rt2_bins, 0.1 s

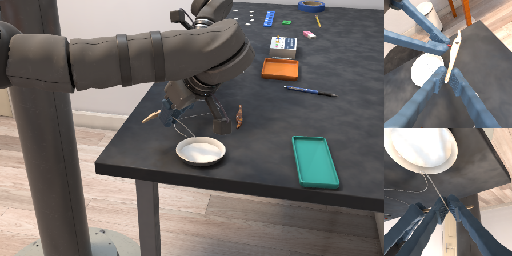R 460 -103 73, -58 32 -74, -35 -93 -13, 0. L 455 -32 75, 11 -77 -63, -87 23 -44, 6. Camera 870 -792 487, -40 78 -48, 89 46 0

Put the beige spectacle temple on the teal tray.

0 128 128 128 128 128 128 255 128 128 128 128 128 128 255
